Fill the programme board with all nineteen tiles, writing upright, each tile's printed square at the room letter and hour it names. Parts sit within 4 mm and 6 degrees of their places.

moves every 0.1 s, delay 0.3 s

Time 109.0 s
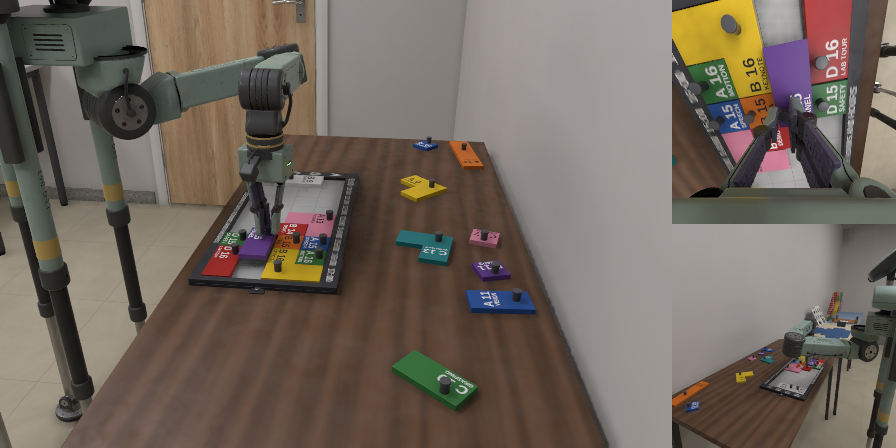C526 R468617486500600500404500528012e467563576

R500503502
R500502501
hold
hold
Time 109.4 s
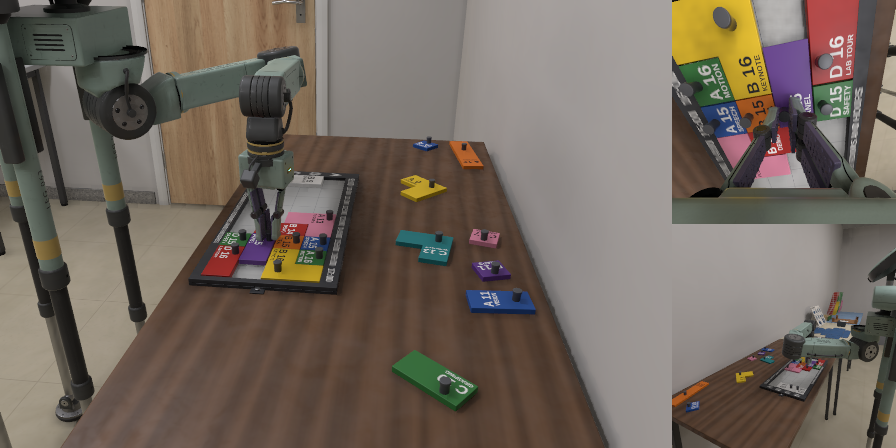C526 R468619487500600500404500528012e467564577

R500501500500500499516
hold
R500501500500500500500
hold
hold
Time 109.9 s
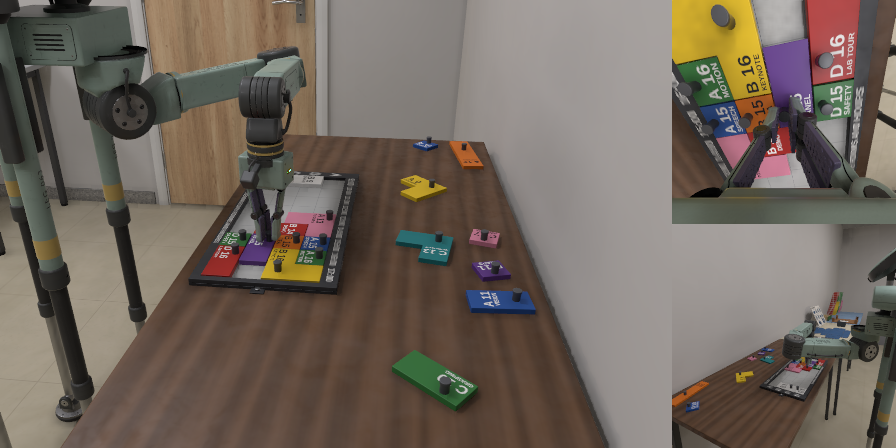C526 R468619487500600500404500528013e467565577

hold
R500497500
R500492500
R500488500
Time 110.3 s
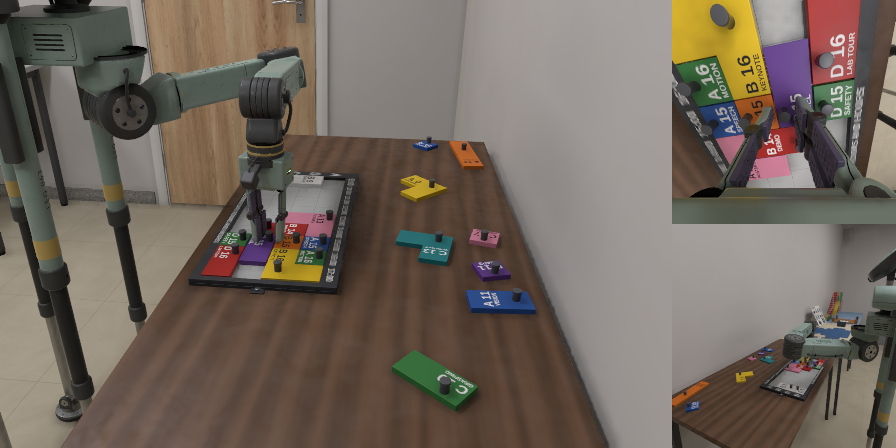C526 R468620487500600500404500528028e467565577

R500485500
R504485497500501500500
R510488493500503500500
R522492485500507500500
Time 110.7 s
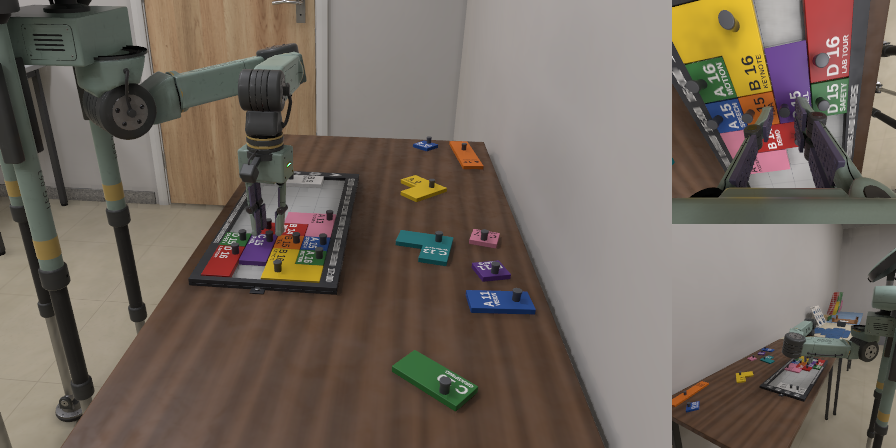C526 R468616487500600500404500528028e467563577

R536494475500511500500
R545497468500514500500
R550499465500516500500
R550500465500516499500
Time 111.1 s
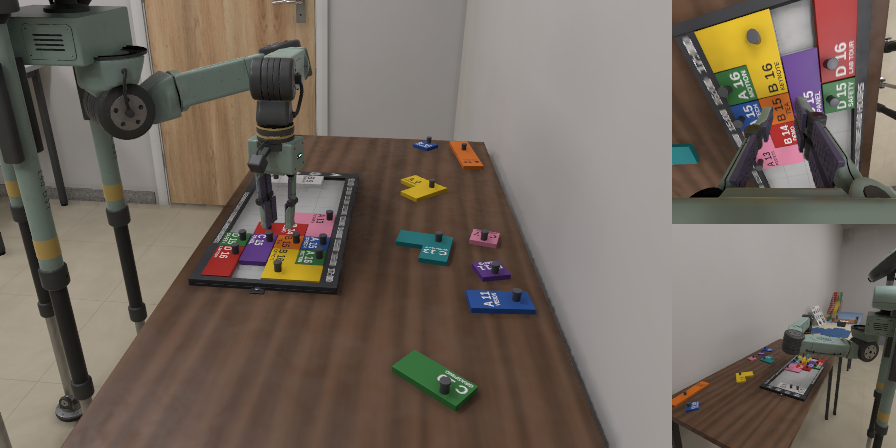C526 R478610481500600500407500538028e471560570

R550500466500516499500
R551500465500516499500
R550501465499515499500
R550501465499515498500
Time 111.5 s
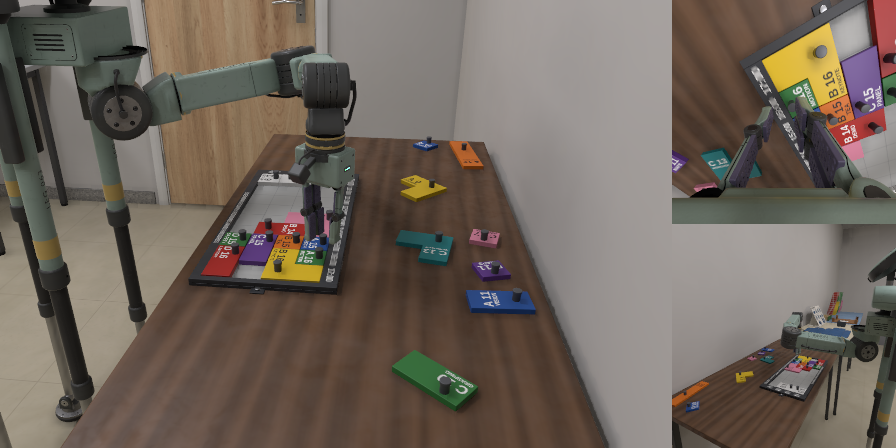C526 R497610467499600501417499556028e477561557

R551501465499516498500
R550502466499516498500
R547503467499515498500
R540503472500512498500
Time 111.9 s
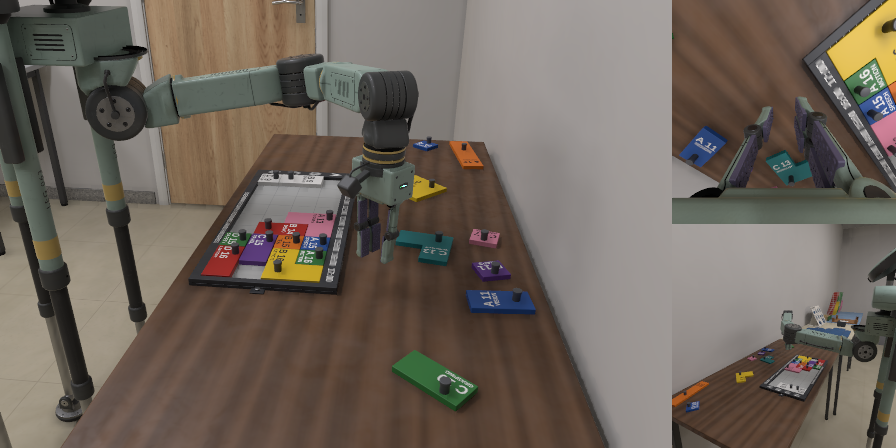C526 R522610450499600501435499576028e482561530

R530502479500509498500
R519501487499506498500
R510501494499503498500
hold
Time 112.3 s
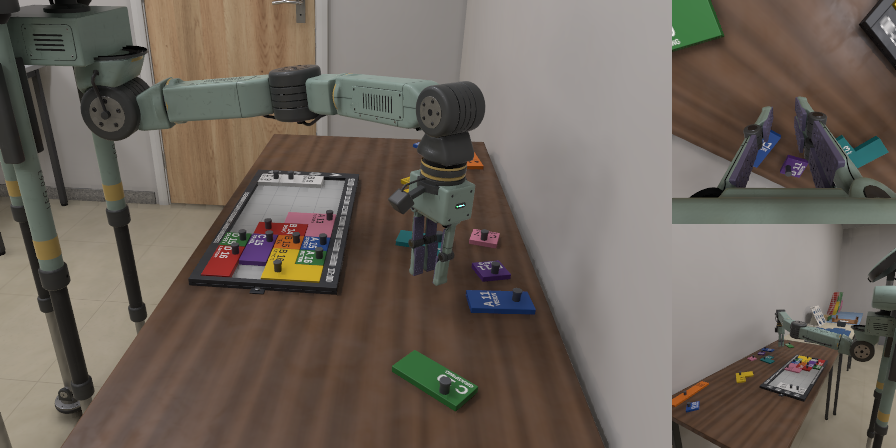C526 R539611438499600501451499587028e480561505

hold
hold
hold
B501503500
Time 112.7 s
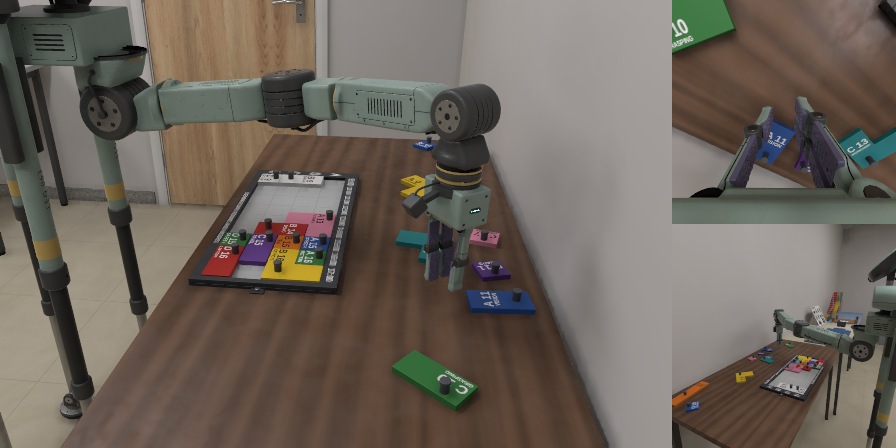C526 R541611437500600500453500588028e479562501

B503509500
B505516500
B508522500
B510526500
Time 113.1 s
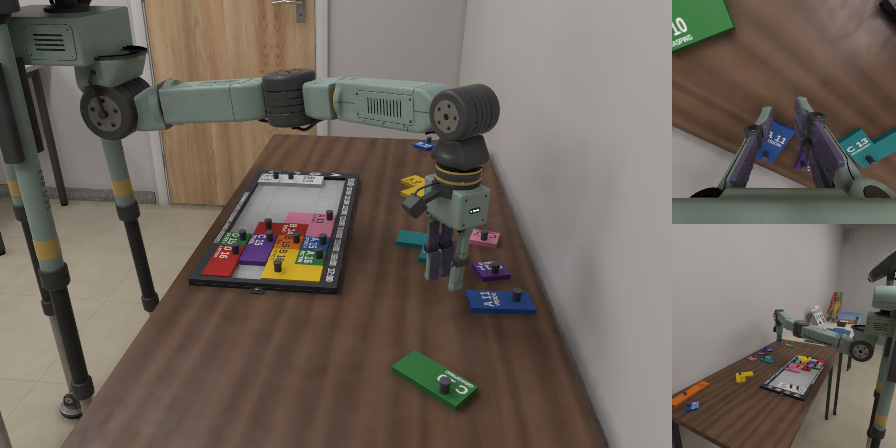C526 R542611438501600500453500588028e479562503

B512530500
B513534500
B514538500
B515540500
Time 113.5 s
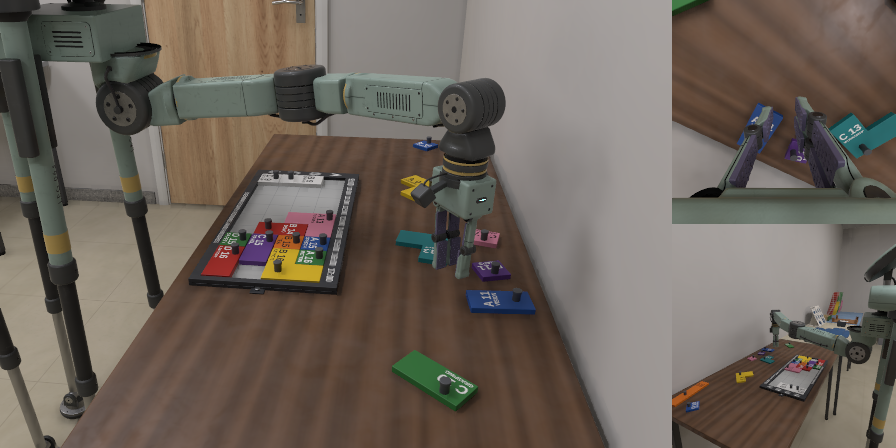C526 R547611449501600500453500588028e485562513

B515541500
B515540500
R500500499 B515540500
B515539500
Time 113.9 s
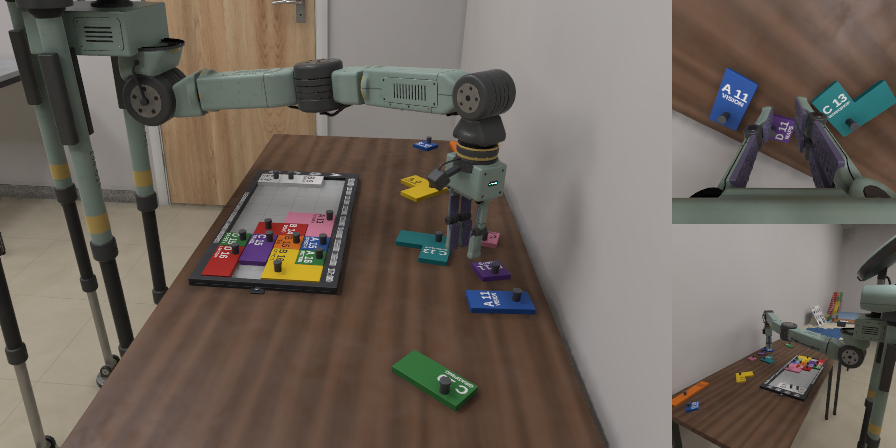C526 R555611465500600500453500588028e493562530

B513535500
B512530500
B510526500
B508521500
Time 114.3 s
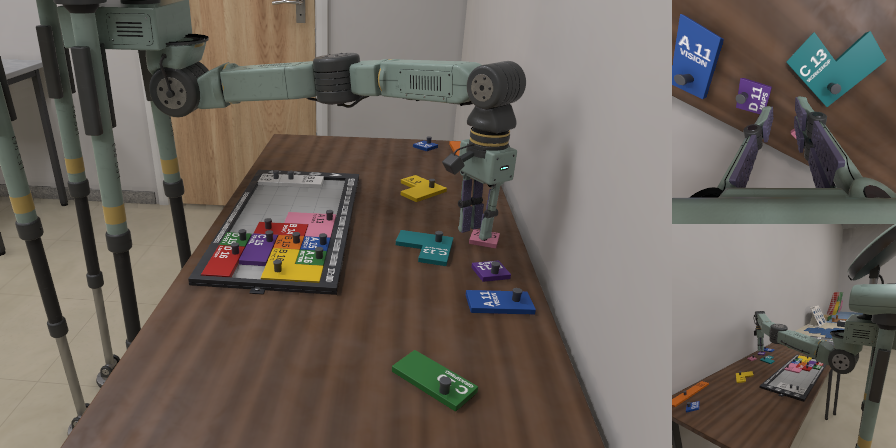C526 R564611482500600500453500588028e501562546

B506516500
B504510500
hold
hold
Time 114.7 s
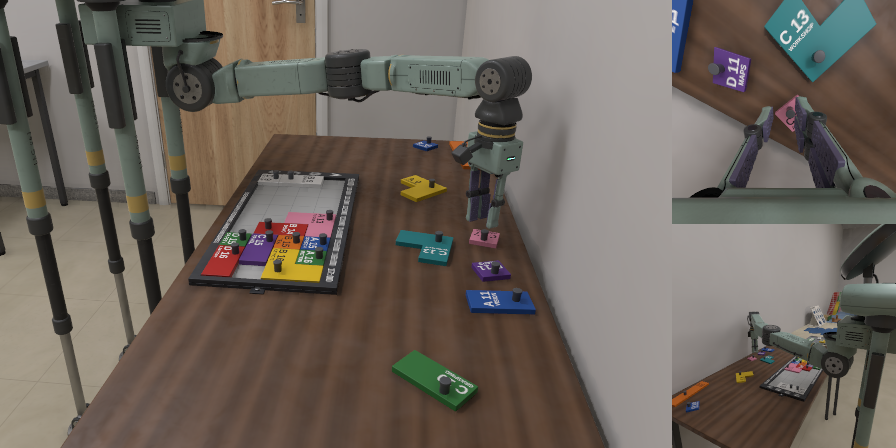C526 R568611490500600500453501588028e505562554

hold
hold
hold
hold
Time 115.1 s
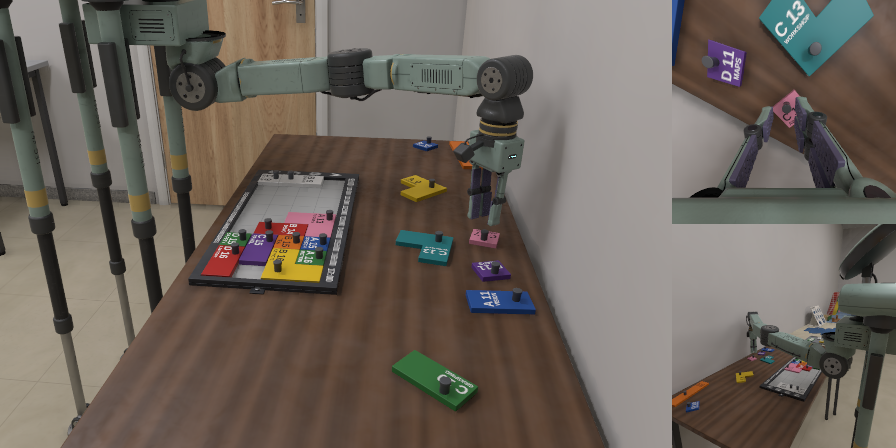C526 R568611491500600500453500588028e506562556

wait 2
R502504502
R503508504
R503511505
R502511503
R501513501
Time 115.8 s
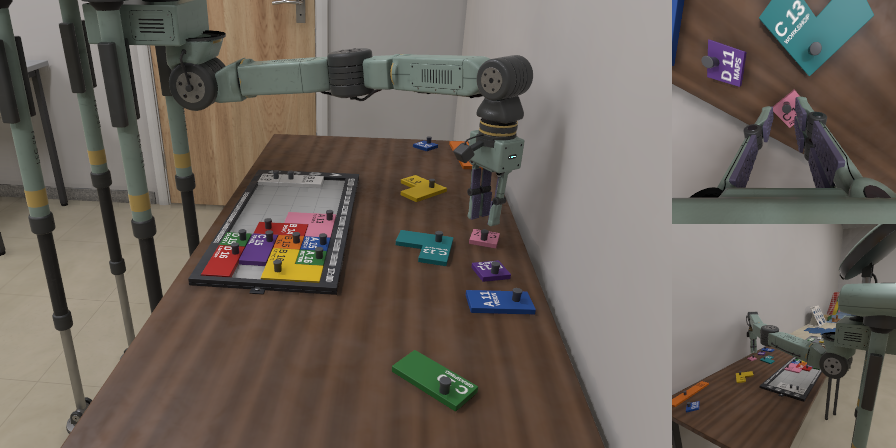C526 R569612492501600500453500588028e506562556

R500514500
R500512500
R500508500
hold
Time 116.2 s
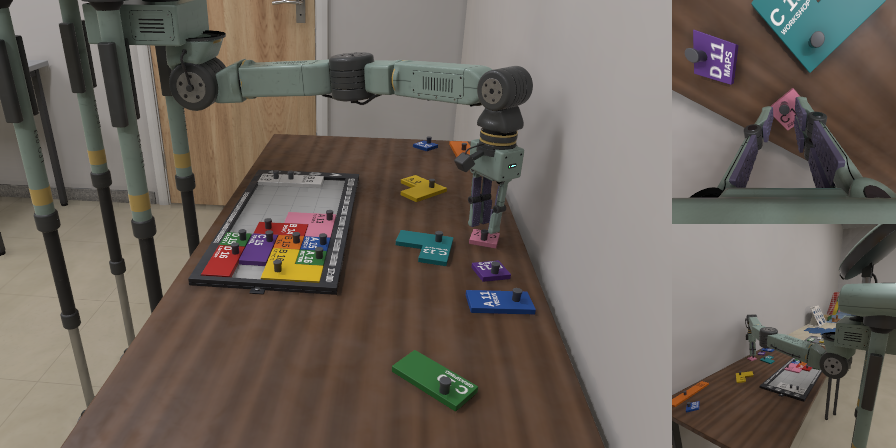C526 R570618493500600500453500588028e507565558

hold
hold
hold
R500500500500500500472
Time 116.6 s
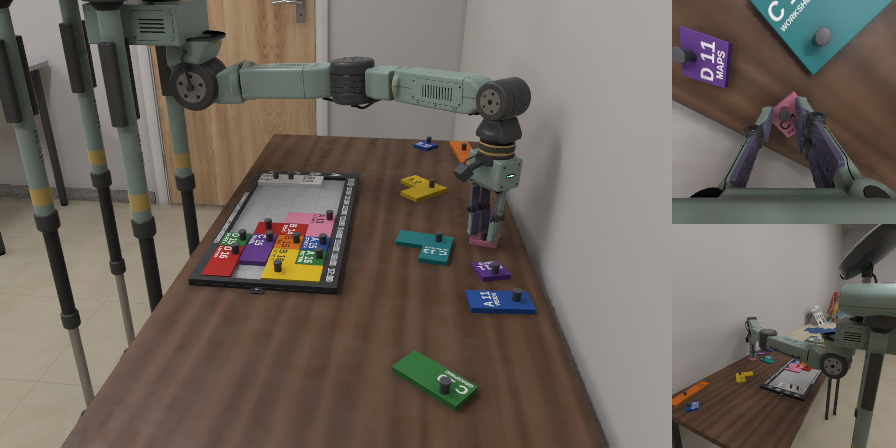C526 R570621493500600500453500588028e507566558

hold
hold
hold
hold
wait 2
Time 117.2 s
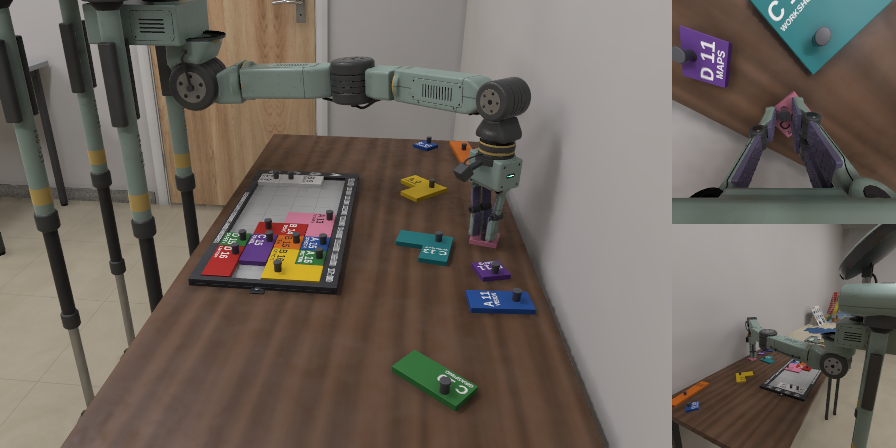C526 R570621493500600500453500588015e507566558

hold
R500499500
R500493500
R500487500
